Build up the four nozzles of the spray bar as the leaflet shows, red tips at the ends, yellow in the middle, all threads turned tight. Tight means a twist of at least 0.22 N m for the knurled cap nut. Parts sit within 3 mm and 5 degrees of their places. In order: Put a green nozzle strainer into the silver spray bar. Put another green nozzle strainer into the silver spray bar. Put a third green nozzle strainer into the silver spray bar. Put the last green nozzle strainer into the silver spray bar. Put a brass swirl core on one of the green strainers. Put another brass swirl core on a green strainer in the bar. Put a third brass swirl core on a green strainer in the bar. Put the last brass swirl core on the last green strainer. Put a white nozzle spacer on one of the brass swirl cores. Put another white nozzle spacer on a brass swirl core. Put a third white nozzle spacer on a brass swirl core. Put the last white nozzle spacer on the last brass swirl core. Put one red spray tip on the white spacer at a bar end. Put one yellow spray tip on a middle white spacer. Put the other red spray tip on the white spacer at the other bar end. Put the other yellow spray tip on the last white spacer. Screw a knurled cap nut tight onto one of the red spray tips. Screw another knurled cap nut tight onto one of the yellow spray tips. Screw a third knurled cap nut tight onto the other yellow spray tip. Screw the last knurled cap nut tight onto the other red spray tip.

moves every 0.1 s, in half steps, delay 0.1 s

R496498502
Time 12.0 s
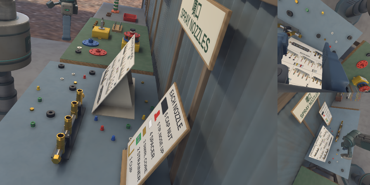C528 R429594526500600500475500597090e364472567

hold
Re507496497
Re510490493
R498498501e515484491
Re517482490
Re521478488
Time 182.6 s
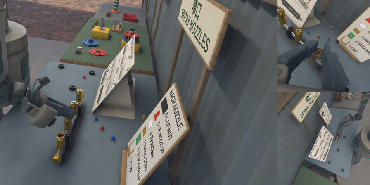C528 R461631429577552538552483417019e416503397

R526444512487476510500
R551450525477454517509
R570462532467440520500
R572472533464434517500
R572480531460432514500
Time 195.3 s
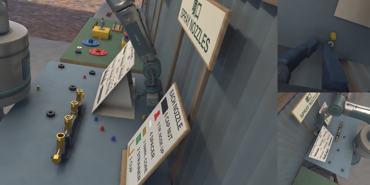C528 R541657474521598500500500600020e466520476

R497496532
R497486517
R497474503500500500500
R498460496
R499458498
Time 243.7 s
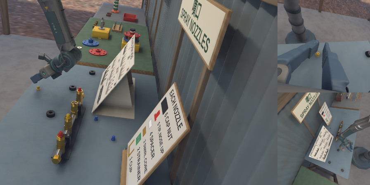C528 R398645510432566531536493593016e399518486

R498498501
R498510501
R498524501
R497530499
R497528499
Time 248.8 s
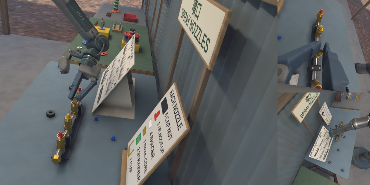C528 R455629449478565428402488518010e399521488

R498506501
R498502501
hold
hold
hold
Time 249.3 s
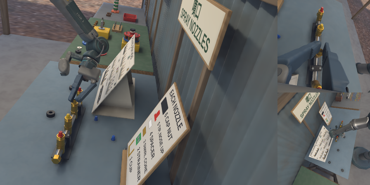C528 R455631449478565428402488518010e399523488

hold
R498498501500500500506
hold
hold
hold
hold
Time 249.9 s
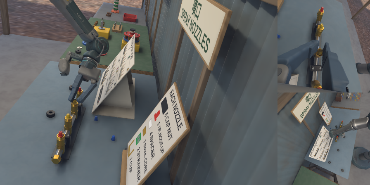C528 R455631449478565428402488518016e399523488

hold
R495472503
R493450510502498499500
R496446548508486498500
R498466591514474498526
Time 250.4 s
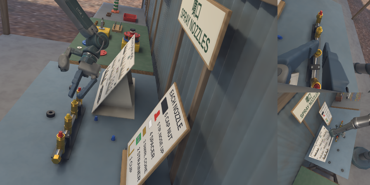C528 R455625451480566428402488517016e399519488

R502484623519466498500
R501498630523462498500
R501508630527460501500
R501512630528458503500
R501516632529456504500
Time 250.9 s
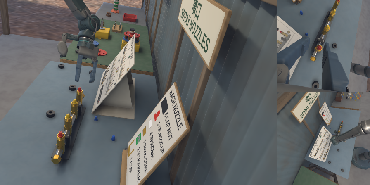C528 R455624482502579439402489482042e391504502

R500516632529454506500
R500514632530454508500
R499514631529454511500
R500514632530454513500
R498514633528454513500
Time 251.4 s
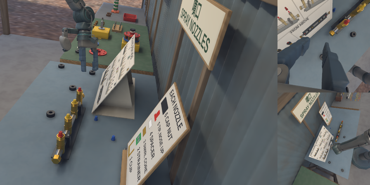C528 R456628516516592463418491443042e385499513

R497514631526454514500
R496518630525456517500
R497524627524458518500
R496534625522460519500
R496550614519464518500
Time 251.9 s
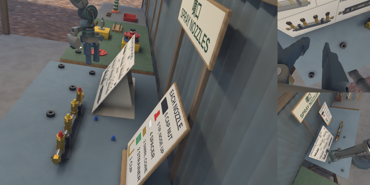C528 R455633549512599488447496415042e384505521

R494564597517468518500
R496568563513474514500
R497558532509482509500
R499534507
R497512499503498503500
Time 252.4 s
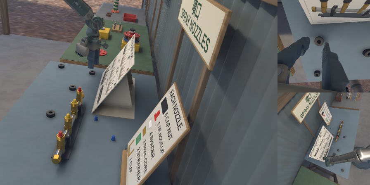C528 R454648568501600499468500405042e386527528

R498498496
hold
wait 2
R500496496
R499496494
hold
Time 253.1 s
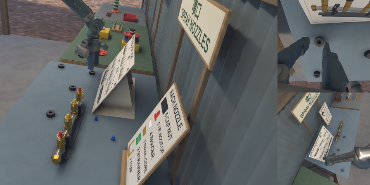C528 R454649567500600500468500405042e386529527

hold
hold
R497510497
R497524497
R497532497
R497528499
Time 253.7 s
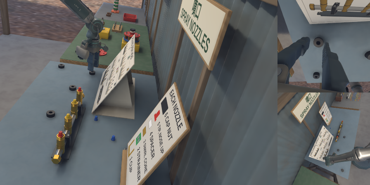C528 R454651567500600500468500405042e387531527

R499520498
R498514496
R498508496
R497504497
hold
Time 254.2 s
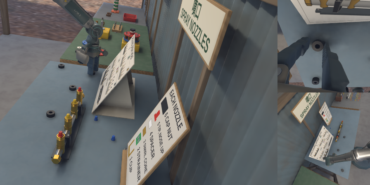C528 R454657567500600500468500405042e387537527

hold
hold
R498496496500500500478
hold
hold
hold
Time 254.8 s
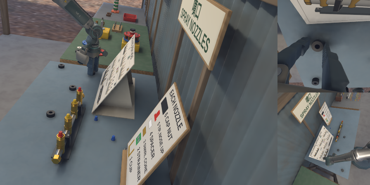C528 R454658567500600500468500405036e387537528

hold
hold
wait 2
R497476495
R497454488
R497434460
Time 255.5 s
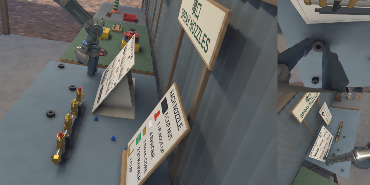C528 R454655567500600500468500405032e387536527

R495434427
R497438404
R495448394
R494456392
R493460391
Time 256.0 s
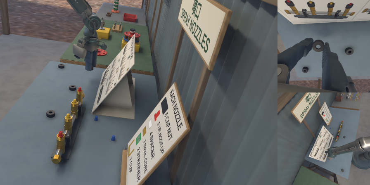C528 R454641547501600501468501405032e388514518

R494464388498498501500
R494466388
R494466388
R494466388
R494466388
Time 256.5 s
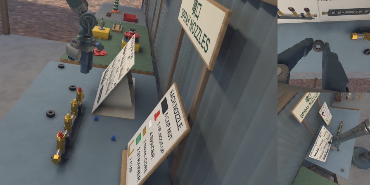C528 R453632518501600500469501405032e389499502

R495466390
R495466390
R495470390
R493476391497500499500
R493484395
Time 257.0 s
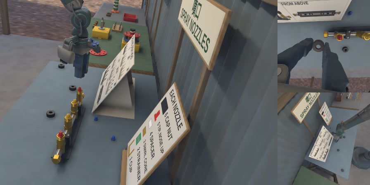C528 R452625490501600500469501405032e388489486

R494498417
R496512444498500501500
R497512475
R497504493
hold
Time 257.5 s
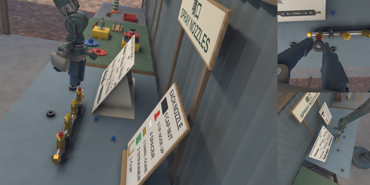C528 R452626474500600499469499405032e389489475

hold
hold
R498498501
R499498503
R498498505
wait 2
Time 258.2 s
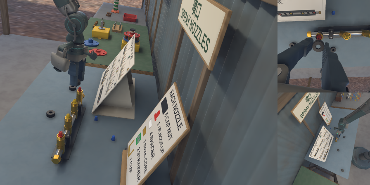C528 R452626474500600499469499405032e389489475

hold
R506498499
R517500499
R520508500
R513518500
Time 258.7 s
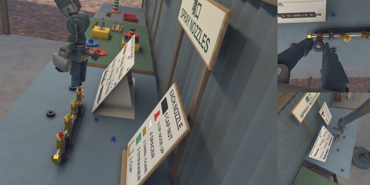C528 R454626474500600499469499405032e389490475

R504524500
R501524502499502498500
R496520502500514500500
R495514503500528500500
R493508503500542500500
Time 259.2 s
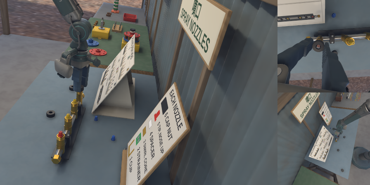C528 R455633474500600499463499407032e392495476

R491506504500550500500
R490504507500552500500
R492502506500546500500
R494498505500522500500
R494496501500496500500
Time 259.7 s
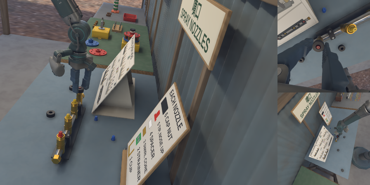C528 R454634475500600499430499429032e392496476

R495496498500482500500
R497496495500478500500
R500496496500478500500
R502496495500478500500
R504498498500480500500
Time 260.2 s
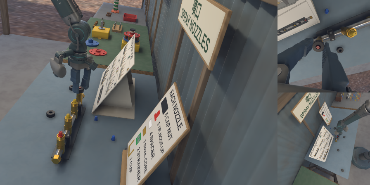C528 R454634475500600499441500419032e392496475

R505498502500480500500
R503498505499480498500
R501498506499480498500
R497496503499480498500
R495496503500478500500
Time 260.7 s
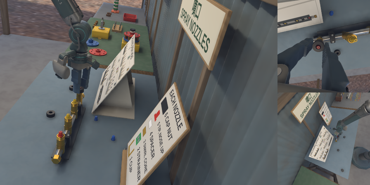C528 R455634475500600499456499410032e393497476

R496496500500478500500
R495498498500480500500
R497500499
R498502501500498500500
R495504503501522502500
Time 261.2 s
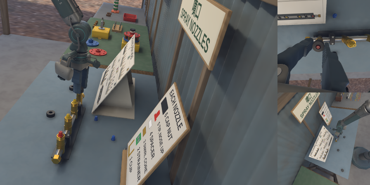C528 R455635474501600499469499405032e392497475

R491506504500548500500
R488502508500578500500
R487502510500602500500
R489502514501614502500
R490502516503616501500
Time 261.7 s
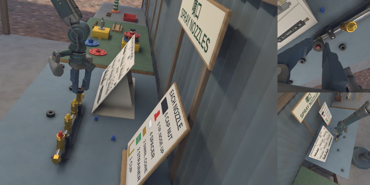C528 R454635476500600499421499439032e392497476

R494502516502618499500
R497502517502618499500
R499502516502618499500
R503502516502616499500
R506502513502616499500
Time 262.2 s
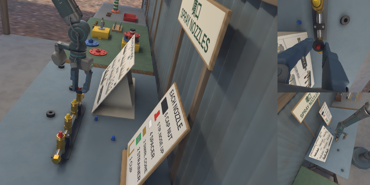C528 R453635480500600500407500536032e392497478

R508502512502618499500
R510502508502618499500
R511502506502618499500
R512502503502618499500
R513502499500618500500
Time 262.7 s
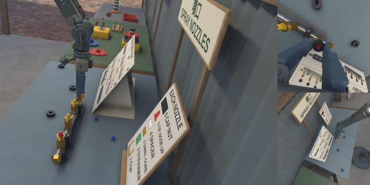C528 R456635482500600501483499599032e393498479

R512502497500618500500
R512502492499618498500
R509502491499618498500
R508500488499616498500
R505502487500616500500
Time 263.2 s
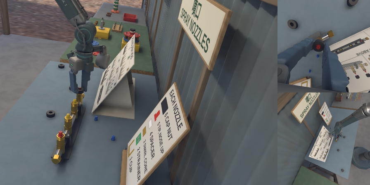C528 R460635481501600501576498565032e394500479

R501502484500618500500
R497502484500618500500
R495502485498618501500
R491502486498618501500
R488502488498618501500
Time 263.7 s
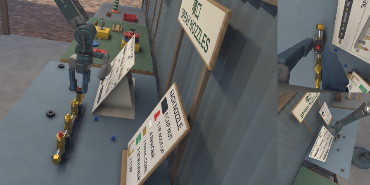C528 R461635477502600500595498469032e394501477

R486502489498616501500
R483502492500614500500
R485502496500594500500
R488502497501570502500
R491502500501538502500
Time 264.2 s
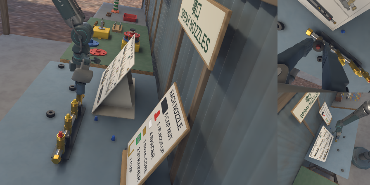C528 R458635474502600499533499405032e393499475

hold
hold
hold
R496500502500502500512
hold
hold
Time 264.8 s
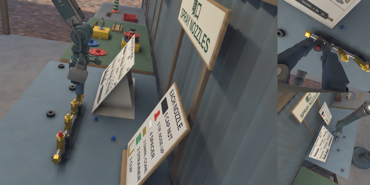C528 R458635474502600499521499402032e393499475

hold
hold
hold
R498500501500492500500
R502502499500478500500
R506502499500448500500
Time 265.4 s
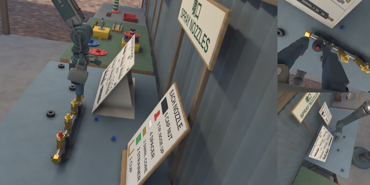C528 R458636474501600499525499403044e393499475

R511498504500412500500
R514496511500386500500
R512496516499378498500
R508498518499376498500
R505496520499376498500
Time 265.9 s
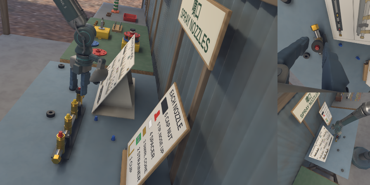C528 R461636476502600500589498455044e394501476

R500496520500376500500
R494496520500376500500
R490498520500376500500
R487498519500376500500
R483498517500376500500
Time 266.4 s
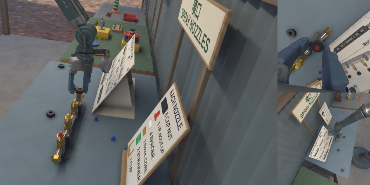C528 R460636481502600501581498559044e394501478

R481496511500376500500
R479496507500376500500
R479496503500376500500
R478498499500376500500
R478498495500378500500
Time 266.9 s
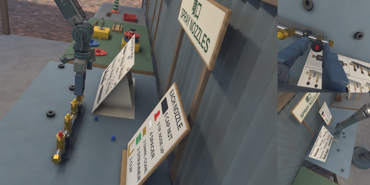C528 R456636483501600501484499599044e393499480

R480498490500378500500
R483498486500376500500
R490498487500394500500
R495498489498426501500
R499498494498460501476
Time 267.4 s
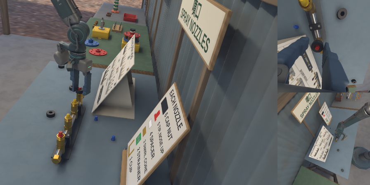C528 R453636480500600501408500540044e393497478

hold
hold
R498496501500500500500
hold
hold
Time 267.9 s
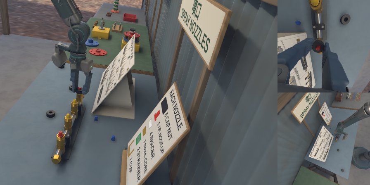C528 R453637479499600500404499529032e393497478

R499496503500514500500
R501496506500536500500
R502496508500564500500
R505496511500592500500
R510496511500612500500
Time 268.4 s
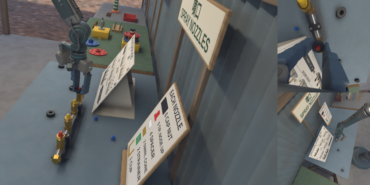C528 R454637480499600501418499557032e393498478

R511496510502618499500
R514496507502618499500
R514496502502618499500
R515496500499620498500
R514496496499620498500
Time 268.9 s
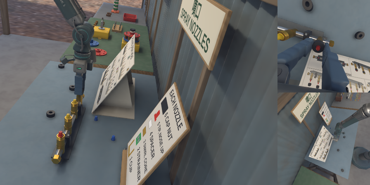C528 R457637482500600501508499600032e394500479

R512496492499620498500
R510496489499618498500
R508496488500618500500
R504496485500618500500
R501496484500618500500
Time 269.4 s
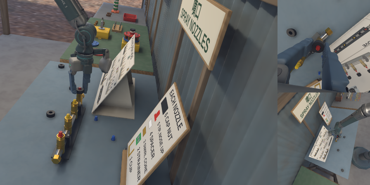C528 R461637480501600501591498542032e394501478

R497496484499618498500
R492496484498620501500
R491496485498620501500
R487496486498618501500
R484496490500618500500
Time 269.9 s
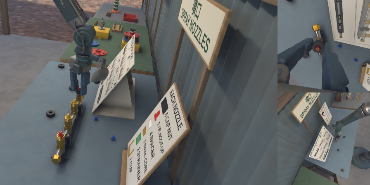C528 R460637476502600500582498442032e394501476

R483496492500606500500
R485496496500584500500
R488496499499554503500
hold
R496496502500506500500
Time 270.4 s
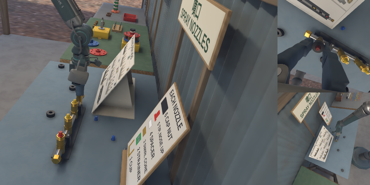C528 R458637474501600499522499402032e394500475

R496496502
R496496502500500500500
R496496502500500500512
hold
hold
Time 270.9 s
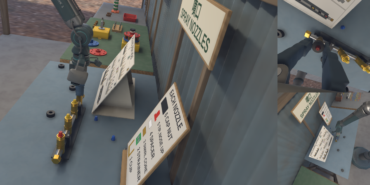C528 R458637474501600499521499402041e394500475

hold
R498498501500492500500
R502498499500478500500
R506498499500448500500
R511496506500412500500
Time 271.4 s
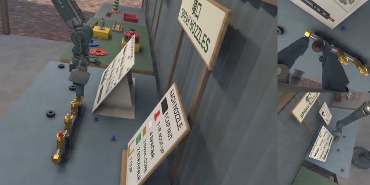C528 R458637474501600499531499405044e394500475

R514496511500386500500
R512496516499378498500
R508496518499376498500
R505496520499376498500
R500496520500376500500
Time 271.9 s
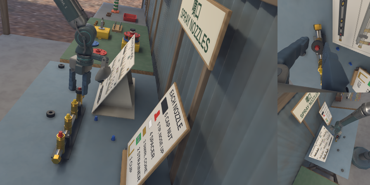C528 R461637477502600500597498476044e395502477

R494498520500376500500
R490498520500376500500
R487498519500376500500
R483496517500376500500
R481496511500376500500
